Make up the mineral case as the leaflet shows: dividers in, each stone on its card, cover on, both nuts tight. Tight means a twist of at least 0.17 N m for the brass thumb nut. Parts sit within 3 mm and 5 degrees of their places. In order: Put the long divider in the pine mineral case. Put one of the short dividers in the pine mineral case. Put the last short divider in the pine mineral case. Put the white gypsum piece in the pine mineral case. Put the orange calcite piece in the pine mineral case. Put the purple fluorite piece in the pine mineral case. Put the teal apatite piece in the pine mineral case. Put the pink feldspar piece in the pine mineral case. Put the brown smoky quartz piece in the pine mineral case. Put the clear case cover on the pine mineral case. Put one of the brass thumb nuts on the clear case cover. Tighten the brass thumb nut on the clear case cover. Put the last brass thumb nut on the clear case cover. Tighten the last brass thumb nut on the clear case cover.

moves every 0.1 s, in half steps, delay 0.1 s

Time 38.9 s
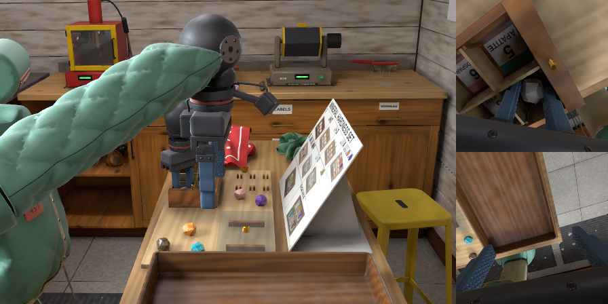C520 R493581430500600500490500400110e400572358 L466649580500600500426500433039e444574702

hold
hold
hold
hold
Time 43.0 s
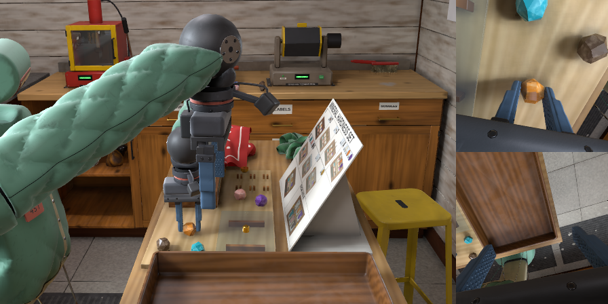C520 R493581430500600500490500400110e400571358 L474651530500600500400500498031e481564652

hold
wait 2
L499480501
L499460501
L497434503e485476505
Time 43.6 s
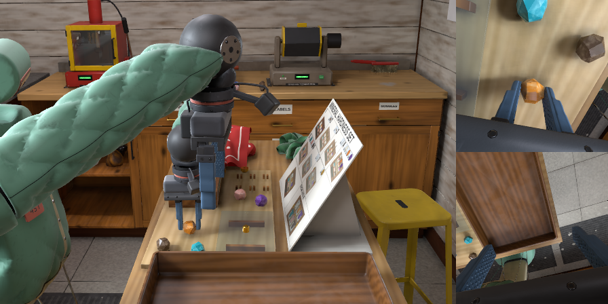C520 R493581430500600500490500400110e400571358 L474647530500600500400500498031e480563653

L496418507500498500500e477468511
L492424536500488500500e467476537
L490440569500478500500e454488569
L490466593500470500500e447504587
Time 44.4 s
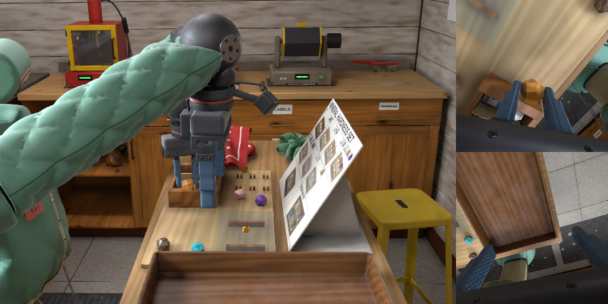C520 R493581430500600500490500400110e400571357 L471631559500600499407500464031e457560684

L486498600501464501500e429536586
L488498604500464500500
L489498603501468499500
L489504600503474500500
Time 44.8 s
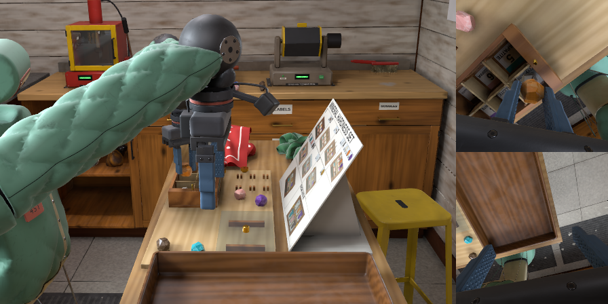C520 R493581430500600500490500400110e400572357 L468631581500600499420500441031e438570704

L489512587501480501500e433556563
L493524558500488500500e454540539
L496528526501496499500e488524513
L498520506
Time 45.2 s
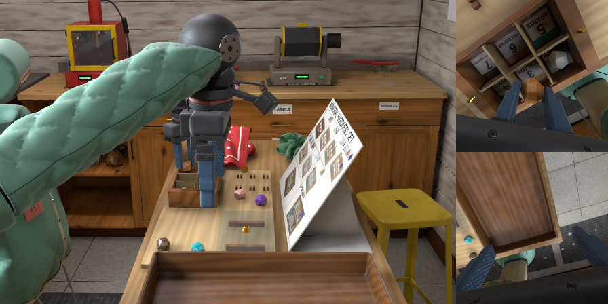C520 R493580430500600500490500400110e400572357 L467636595500600500426500433031e428580714

hold
L499498499500500500500
L499496501
L499498501
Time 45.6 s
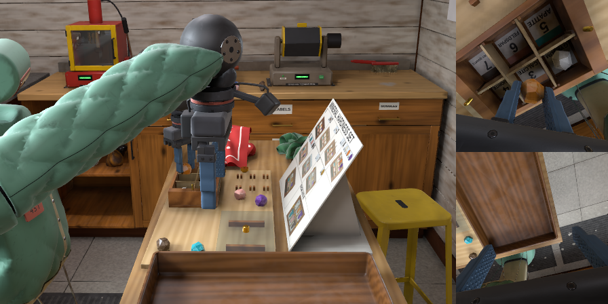C520 R493581430500600500490500400110e401572358 L467637595500600500426500433031e428581714

L499506501
L499516501
L500522500
L499526501
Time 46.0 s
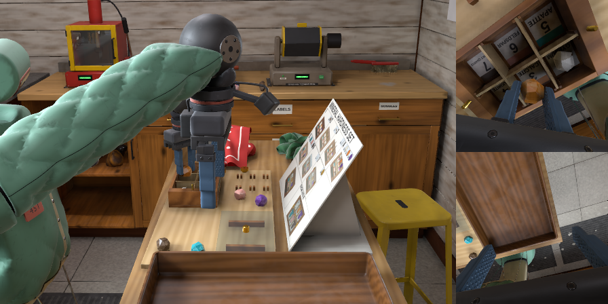C520 R493581430500600500490500400110e401572358 L467640595500600500426500433031e428582714

L499528501
L499528501
L497528500
L497522500e508502497
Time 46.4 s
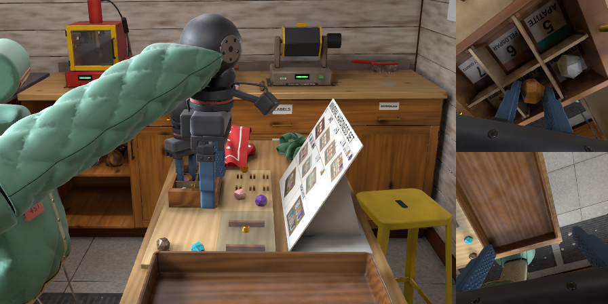C520 R493581430500600500490500400110e401572358 L467647595500600500426500433031e429585715

L497512500
hold
hold
hold
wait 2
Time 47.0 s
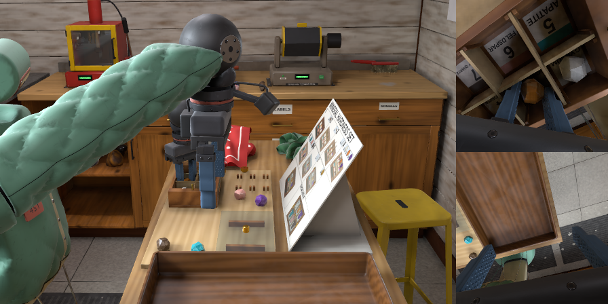C520 R493581430500600500490500400110e400572357 L467649595500600500426500433031e429585715

hold
L499496499
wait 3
L499498501500500500510
L499498501500500500504
hold
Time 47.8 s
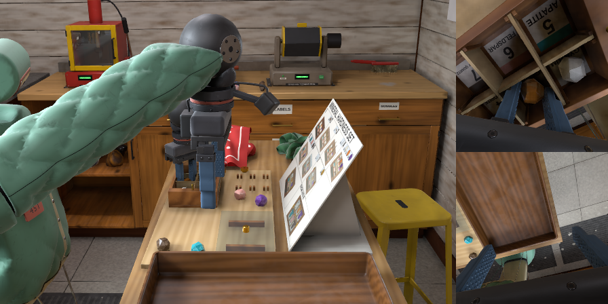C520 R493581430500600500490500400110e401572357 L467649595500600500426500433037e430584714

hold
hold
L497498500
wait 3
L499482501
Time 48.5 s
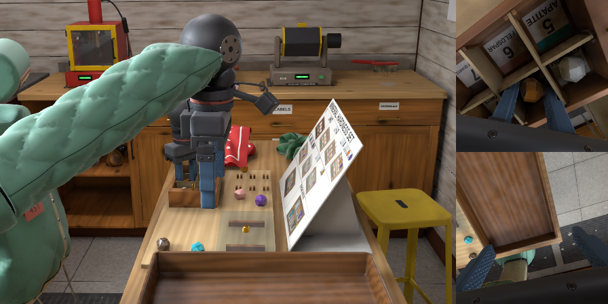C520 R493581430500600500490500400110e401572357 L467649595500600500426500433035e430584714

L499462501
L497438500
L503424497e500470492
L526434486e518458476
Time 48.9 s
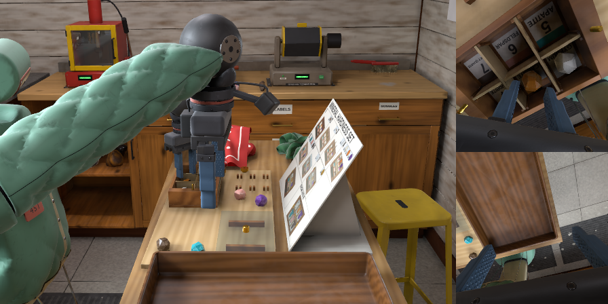C520 R493581430500600500490500400110e400572357 L468637594500600500426500433035e428580714

L554452473
L579474463
L592492456500500500512e572468443
L597498455e573470439
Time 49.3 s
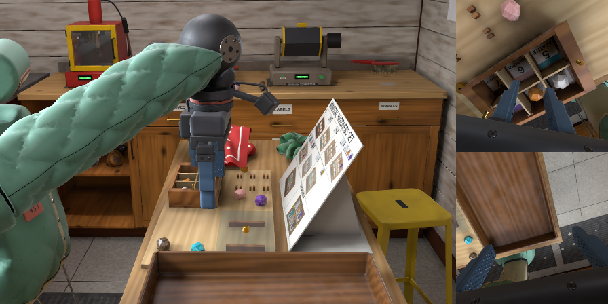C520 R493581430500600500490500400110e401572358 L484631587500600500426500433035e439572705

L598498453e573476436
L597498455e570482436
L595500456e568486435
L586504461e562492440
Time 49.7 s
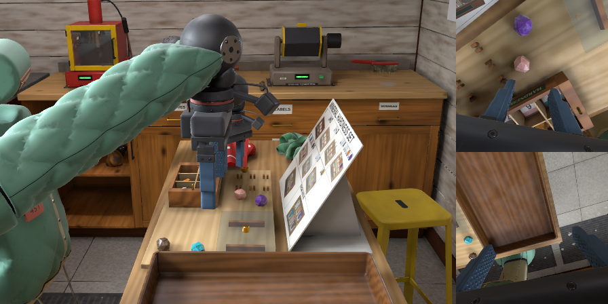C520 R493581430500600500490500400110e400571357 L508631575499600500426500433047e453567691

L572510467e554498446
L554526476e544508459
L539540484e538516469
L522544493e529520480
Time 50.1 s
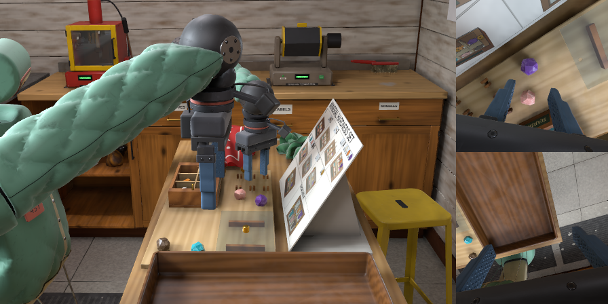C520 R493581430500600500490500400110e400571357 L518636570500600500426500433047e462568683

L507536498
L500518500
hold
hold
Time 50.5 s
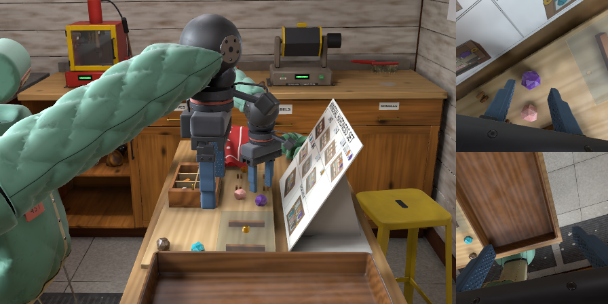C520 R493581430500600500490500400110e400571357 L519641570500600500426500433047e464570682

L497498503
hold
hold
hold
L497498503
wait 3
L499508504
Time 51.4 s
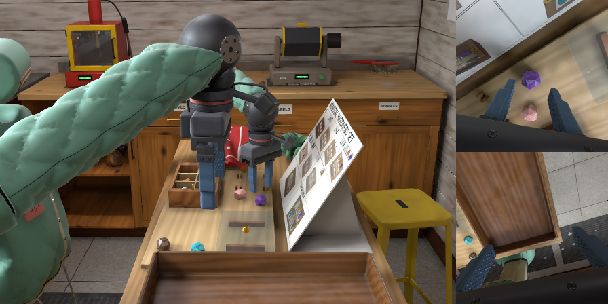C520 R493581430500600500490500400110e400571357 L519642570500600500426500433047e463570683

L499520504
L500528503
L500530503
L499528504
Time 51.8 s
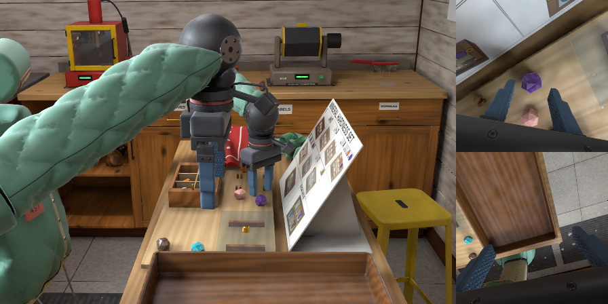C520 R493581430500600500490500400110e400571357 L520646570500600500426500433047e465573683

L497520503e509508492
L499510501
L499502501
hold
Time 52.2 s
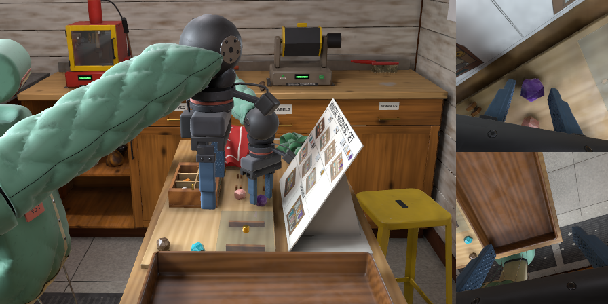C520 R493581430500600500490500400110e400572357 L520651570500600500426500433047e465573683

hold
L499498501500500500460
L499498501500500500460
L499498501500500500460
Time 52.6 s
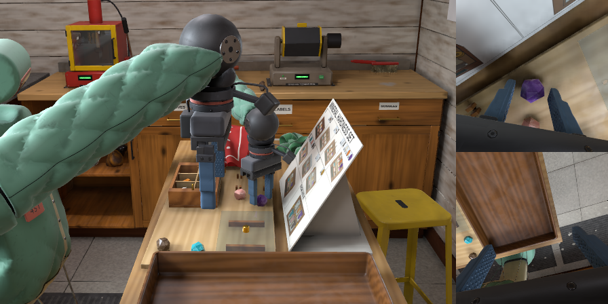C520 R493581430500600500490500400110e400572357 L520651570500600500426500433031e465573683

L499498501500500500469
hold
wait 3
L499480501
L499460501
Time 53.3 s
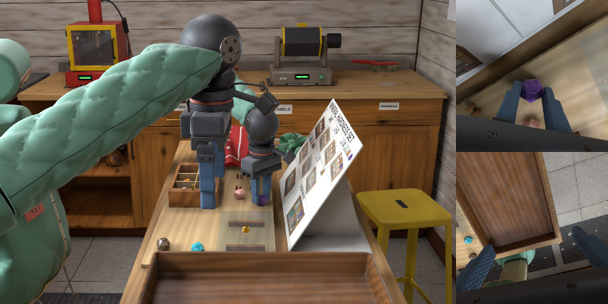C520 R493581430500600500490500400110e400572357 L520651570500600500426500433030e465573682

L497436503
L493420505e489472498
L476424518e477474511
L452438535e464488532
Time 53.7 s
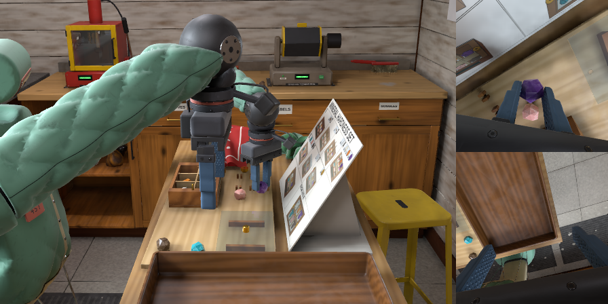C520 R493581430500600500490500400110e400572357 L519637571500600500426500433030e460568684

L431464554e451504552
L417486566e443516561
L411498570e436528569
L408500571e432534568
